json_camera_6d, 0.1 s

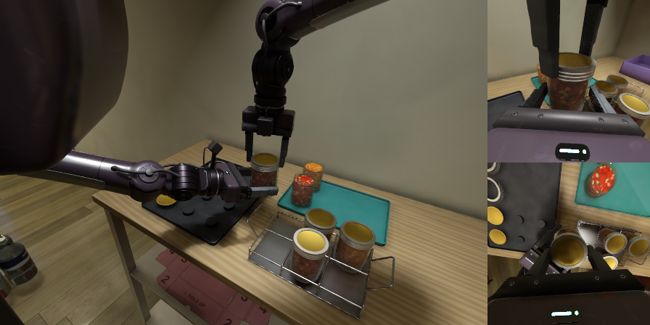R 53 -9 569, -2 87 48, 96 16 -25, 70. L 55 48 599, 92 1 39, 34 46 -82, 82. Base. Camera 476, 3 -88 -48
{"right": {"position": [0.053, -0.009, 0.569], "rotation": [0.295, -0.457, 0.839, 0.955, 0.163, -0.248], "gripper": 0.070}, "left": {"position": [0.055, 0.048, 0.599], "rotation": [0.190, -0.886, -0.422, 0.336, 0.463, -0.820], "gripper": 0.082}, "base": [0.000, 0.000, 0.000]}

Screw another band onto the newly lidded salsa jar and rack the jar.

{"right": {"position": [0.053, -0.010, 0.567], "rotation": [0.294, -0.458, 0.839, 0.956, 0.162, -0.247], "gripper": 0.062}, "left": {"position": [0.055, 0.048, 0.599], "rotation": [0.191, -0.887, -0.421, 0.336, 0.462, -0.821], "gripper": 0.092}, "base": [0.000, 0.000, 0.000]}
